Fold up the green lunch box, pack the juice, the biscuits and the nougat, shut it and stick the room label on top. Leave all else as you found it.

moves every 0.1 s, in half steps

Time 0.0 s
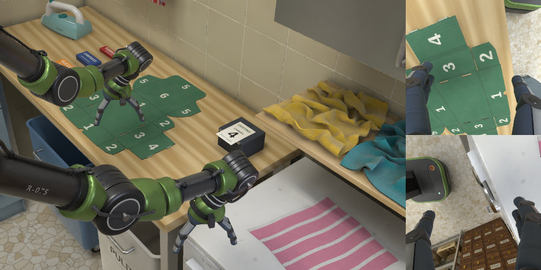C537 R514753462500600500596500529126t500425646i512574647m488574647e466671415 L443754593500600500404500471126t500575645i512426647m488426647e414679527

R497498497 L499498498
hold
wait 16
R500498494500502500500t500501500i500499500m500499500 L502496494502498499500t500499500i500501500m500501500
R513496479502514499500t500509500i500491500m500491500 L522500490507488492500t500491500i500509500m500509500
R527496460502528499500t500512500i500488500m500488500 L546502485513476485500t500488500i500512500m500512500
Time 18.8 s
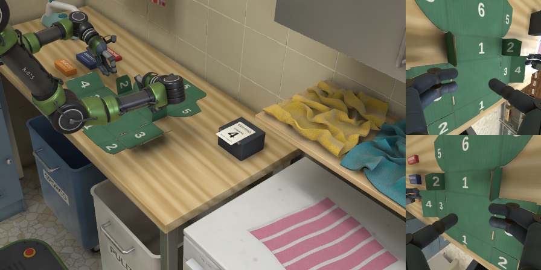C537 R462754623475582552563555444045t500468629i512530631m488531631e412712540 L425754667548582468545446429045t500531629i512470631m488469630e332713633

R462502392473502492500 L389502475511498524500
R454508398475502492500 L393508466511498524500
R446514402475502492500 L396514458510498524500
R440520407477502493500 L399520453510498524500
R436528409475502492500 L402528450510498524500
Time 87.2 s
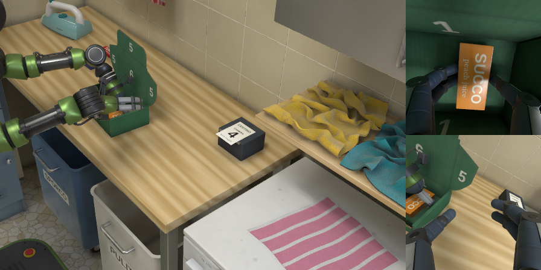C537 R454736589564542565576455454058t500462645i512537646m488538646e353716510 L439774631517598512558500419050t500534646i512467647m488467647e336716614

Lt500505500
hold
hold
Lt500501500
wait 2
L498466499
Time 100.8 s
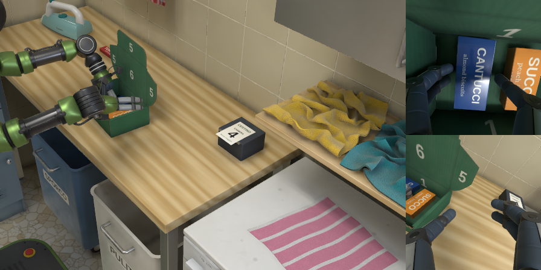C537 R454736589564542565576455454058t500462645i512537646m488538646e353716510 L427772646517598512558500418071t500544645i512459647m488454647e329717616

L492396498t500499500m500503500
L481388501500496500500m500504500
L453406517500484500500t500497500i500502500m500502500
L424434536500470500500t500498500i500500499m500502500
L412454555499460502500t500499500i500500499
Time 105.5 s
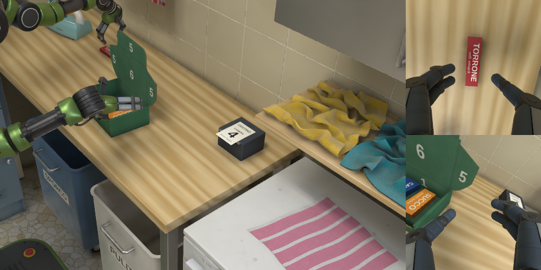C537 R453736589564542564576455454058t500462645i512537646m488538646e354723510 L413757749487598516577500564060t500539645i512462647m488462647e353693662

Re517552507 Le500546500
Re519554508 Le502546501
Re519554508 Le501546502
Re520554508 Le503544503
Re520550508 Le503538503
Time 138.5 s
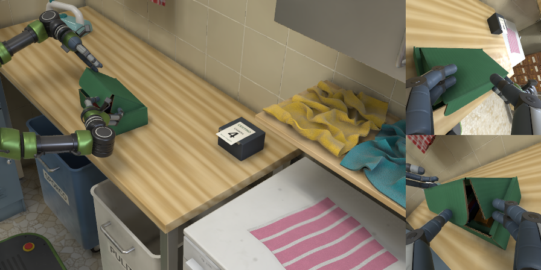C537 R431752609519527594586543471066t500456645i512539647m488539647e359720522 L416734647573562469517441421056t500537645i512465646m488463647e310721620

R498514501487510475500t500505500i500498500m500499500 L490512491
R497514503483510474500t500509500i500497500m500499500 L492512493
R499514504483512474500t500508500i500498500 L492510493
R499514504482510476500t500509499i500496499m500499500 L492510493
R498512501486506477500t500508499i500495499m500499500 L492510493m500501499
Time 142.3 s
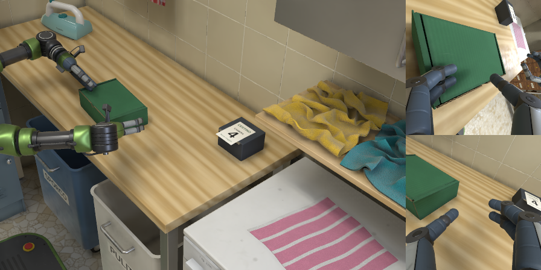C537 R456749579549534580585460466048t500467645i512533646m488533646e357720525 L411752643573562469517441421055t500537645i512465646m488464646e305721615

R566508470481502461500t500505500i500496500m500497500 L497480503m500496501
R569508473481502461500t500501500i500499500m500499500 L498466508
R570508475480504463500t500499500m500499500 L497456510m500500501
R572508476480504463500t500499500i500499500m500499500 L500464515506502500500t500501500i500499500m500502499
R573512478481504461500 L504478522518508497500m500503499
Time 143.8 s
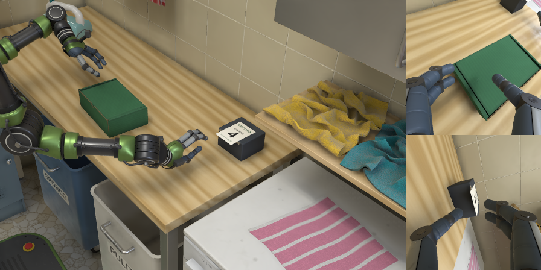C537 R512759570575508566514401497035t500473645i512526646m488526647e387719527 L416744661571570491493495400063t500541645i512460646m488461646e315720625

R576516512485504468500t500505499i500496499m500496499 L508496528537516496500i500498500m500498500
R542508506t500501500i500499500m500499500 L509494526537516496500t500501500
R512502502t500499500 L506496521530512499500
Ri500501501 L501496511
L497498503506502500500
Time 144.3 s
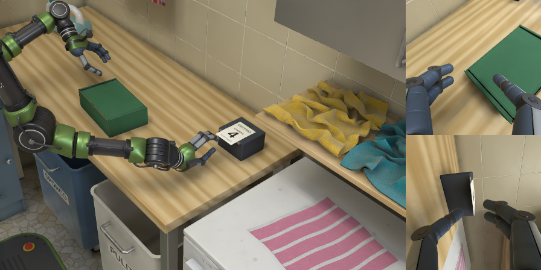C537 R520761572576503565503400502033t500474645i512525646m488525647e395717528 L418744666572570500484517403065t500542645i512459646m488459646e317720626

hold
R498498499498500499500
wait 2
L498498499
R498498499
R499498502t500502500i500498500m500497500
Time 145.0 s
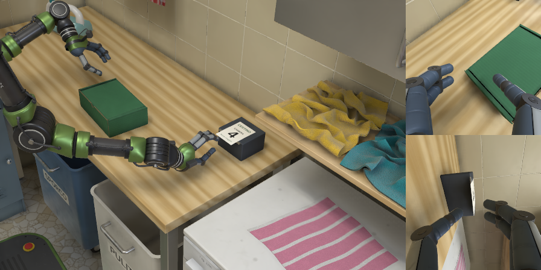C537 R520761572576504565503400503034t500474645i512525647m488525647e395717528 L418744666572570500484517403066t500542645i512459646m488459646e317720626

R512500514i500497499
R527502527t500502500i500496500m500497500
R534502531502500501500i500498500
R532502531t500505499i500496499m500496499
R529500528t500501500i500499500m500499500
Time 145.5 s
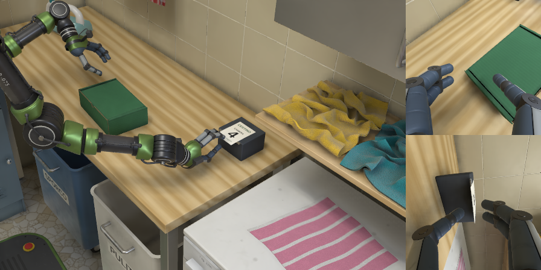C537 R526761577576503565503400502028t500477645i512521646m488522646e402715530 L418744666572570500484517403066t500542645i512459646m488459646e317720626

R527498523t500504499i500497499m500497499
R516496515t500501501i500500501m500499501
Rt500502500i500498500m500498500
Rt500500501i500500501m500500501
R498498499t500503499i500497499m500497499
Rt500502500i500497500m500497500
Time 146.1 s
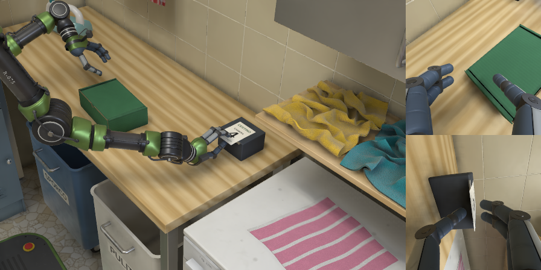C537 R530761580576504565503400502022t500480645i512519647m488519647e407713532 L418744666572570500484517403066t500542645i512459646m488459646e317720626

Rt500504500i500495500m500495500
Rt500503501
Rt500504500i500496500m500495500
Rt500504500i500495500m500495500
Rt500505500i500495500m500495500
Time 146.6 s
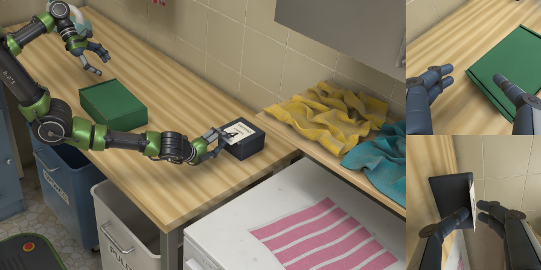C537 R530761580576504565503400502011t500485645i512513647m488513647e407713532 L418744666572570500484517403066t500542645i512459646m488459646e317720626

Rt500504500i500495500m500495500
Rt500504500i500495500m500495500
Rt500505500i500495500m500495500
Ri500495500m500495500
Rt500504500
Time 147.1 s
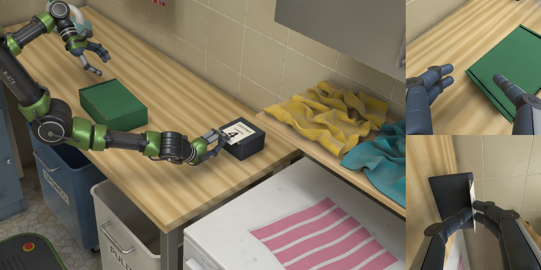C537 R530761580576504565503400502000t500491646i512507647m488507647e407713532 L418744666572570500484517403066t500542645i512459646m488459646e317720626

Rt500502499i500498499m500497499
Rt500506497i500495497m500495497
Rt500510494i500492495m500492495
Ri500492496m500492496
Rt500510495m500491496
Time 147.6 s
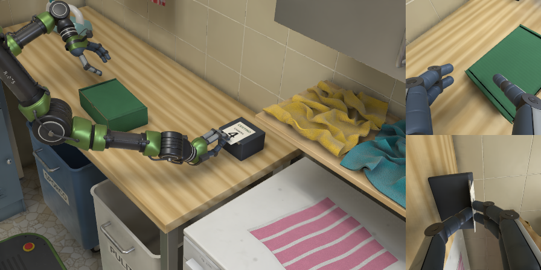C537 R530761580576503565503400502000t500492645i512506646m488506646e407713532 L418744666572570500484517403066t500542645i512459646m488459646e317720626

Ri500492497
hold
Rm500492497
hold
hold
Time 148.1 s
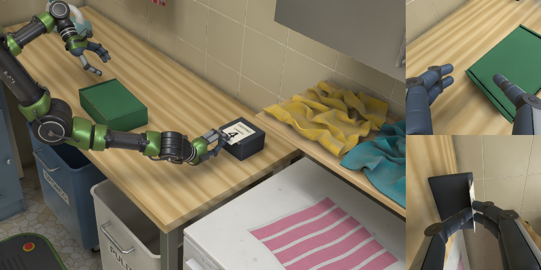C537 R530761580576503565503400502000t500492644i512505646m488505646e407713532 L418744666572570500484517403066t500542645i512459646m488459646e317720626

R480494483t500509496
R462488468
R440482448
R434468440
R431458437
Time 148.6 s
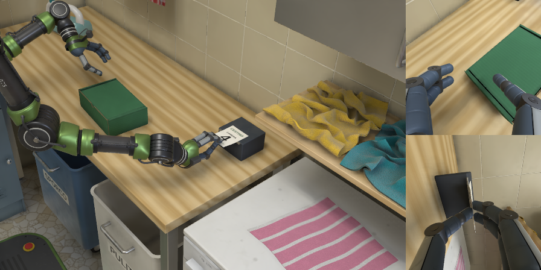C537 R522759573576504564503400502000t500492644i512505646m488505647e396717528 L418744666572570500483517403066t500542645i512459646m488459646e317720626

R428452443
R416450460498502499500
R403450483498502501500
R393452516497502503500
R390456544496502505500
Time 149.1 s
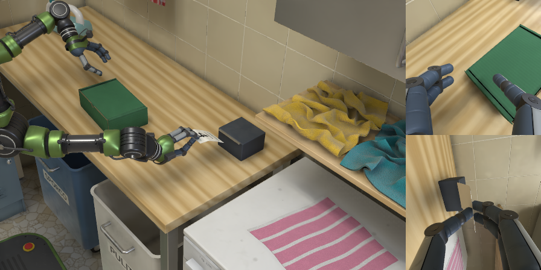C537 R502748566577506563505400504000t500492644i512505646m488505647e373721526 L418744666572570500484517403066t500542645i512459646m488459646e317720626

R392462566496502505500
R396466575497502503500
R401472579497502503500
R402476581497502503500
R402480583
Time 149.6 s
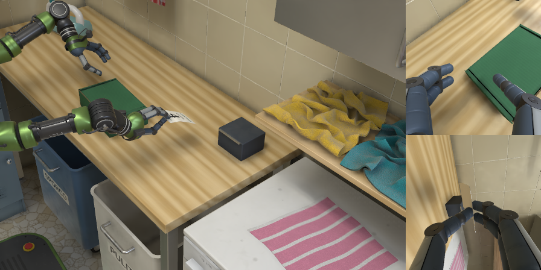C537 R479741583578512561509401507000t500492644i512505646m488505647e355720521 L417744666572570500484517403066t500542645i512459646m488459646e317720627

R400482582499500504500
R398488580496500505500
R397490577496502505500
R397494577496502505500
R397494579496502505500
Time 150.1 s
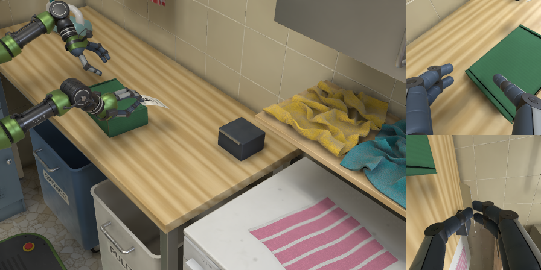C537 R456738601579516559513401510000t500492644i512505646m488505647e353718509 L417744666572570500484517403066t500542645i512459646m488459646e317720627

R397496579496502505500
R398496582496502505500
R397500579496502505500
R397504579496500505500
R397512577496500505500
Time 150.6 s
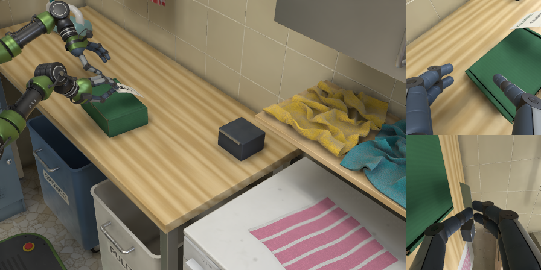C537 R433738620579521557517402513000t500492644i512505646m488505647e364719509 L418744666572570500484517403066t500542645i512459646m488459646e317720627

R403516573498502506500
R433512549498500506500
R466506523499500504500
hold
hold
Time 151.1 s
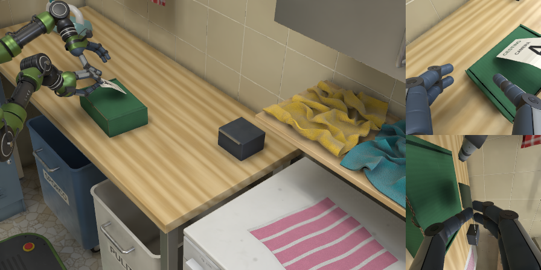C537 R420741630579524556520403514000t500492644i512505646m488505647e368720516 L417744666572570500484517403066t500542645i512459646m488459646e317720627

hold
Rt500508497m500491496
R501502498 L505500497
R500522500493500508500 L534502485
R500546500487500517500 L566506470
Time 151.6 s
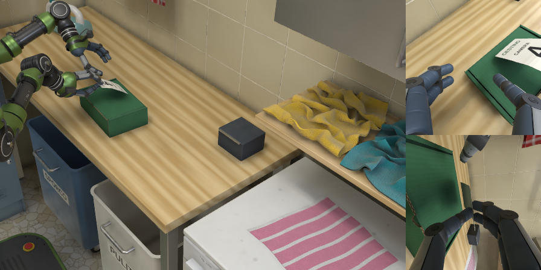C537 R420742630579526556521403515000t500492645i512505646m488505647e368721516 L419744665572570500484517403066t500542645i512459646m488459646e318719627

R500554500482500524500 L582514458
R500552500482500526500 L577526454
R502544501481500528500 L556536459
R503538503481500528500 L536544465
R502524501486500519500 L517542478
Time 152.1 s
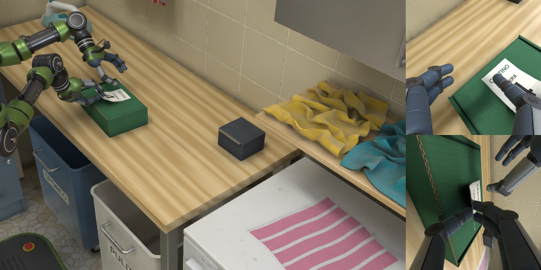C537 R420754631571549550540413528000t500492645i512505646m488505646e369721523 L435751656572570500484517403066t500542645i512459646m488459646e325718628

L507536485
R498502499 L502530492
L502528494
L499518496
hold
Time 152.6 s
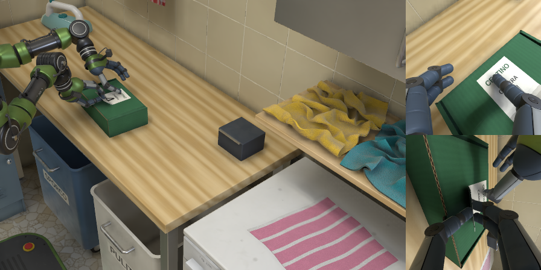C537 R420756631569553549543415531000t500492645i512505646m488505646e369721525 L436756654572569499483517403064t500540645i512459646m488459646e325718627

L498514499
Lt500503501
Lt500504501
Rt500506497i500494497m500494497
R500496500t500502499i500498499m500498499 Lt500505501
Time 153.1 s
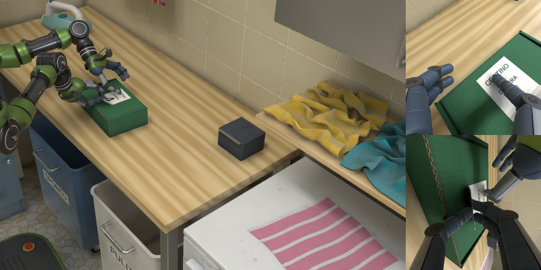C537 R420756631569553549543415531000t500492645i512505646m488505646e369721526 L436756654572569499483515403064t500540645i512459646m488459646e325718628

R500494500t500499500i500501500m500501500
R502492501t500498500i500502500m500502500
R502492501t500499500i500501500m500501500 Lt500505501
R502492501t500499500i500502500m500502500 Lt500506501
R502492501t500497500i500504500m500504500
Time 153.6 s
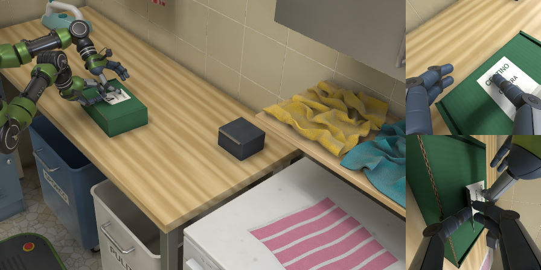C537 R421755631569553549543415531000t500489645i512507646m488507647e369721526 L436756654572569499483515403064t500541645i512459646m488459646e325718628

R502492501t500489500i500511500m500512500
R502492501t500488499i500511500 Lt500506501
R497496497t500488499
R494498494t500492499 Lt500507501
R492500493t500496500
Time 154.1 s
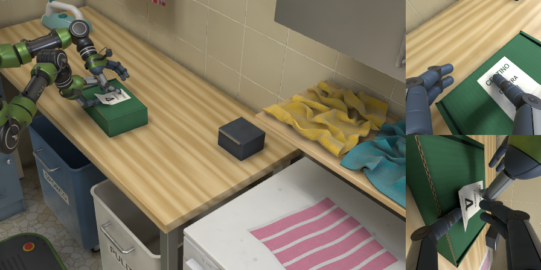C537 R421754631569553549543415531027t500473645i512518646m488518647e370721526 L436756655572569498483515403065t500541645i512459646m488459646e325718628

R492498493
Rt500501500
Rt500502500
R494498494t500503500 Lt500507501
R494498494t500504500
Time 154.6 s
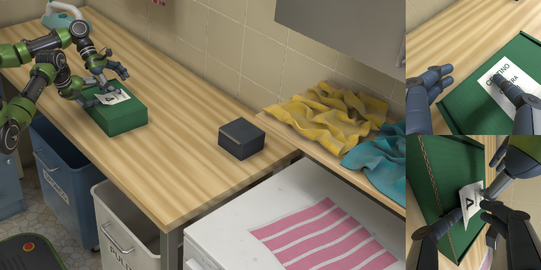C537 R420754631570553549543415531027t500474646i512519646m488518647e369721526 L436756655572569498483515403065t500542646i512459646m488459646e325718628

R494498494t500505500
Rt500505499
R495498494
R495498494t500504499
R494498494
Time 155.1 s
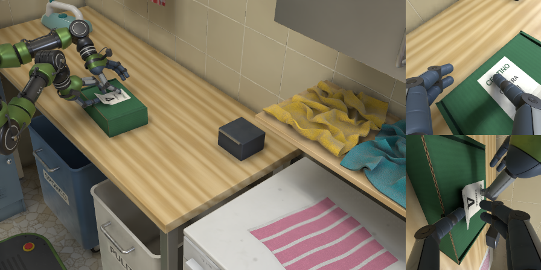C537 R420754630570553549543415531023t500478646i512519646m488518647e369721525 L436756655572569498483515403066t500542646i512459646m488459646e325718628

L499514496
Rt500503499
R494496494 Lt500508500
R488496490
R483498487t500503498
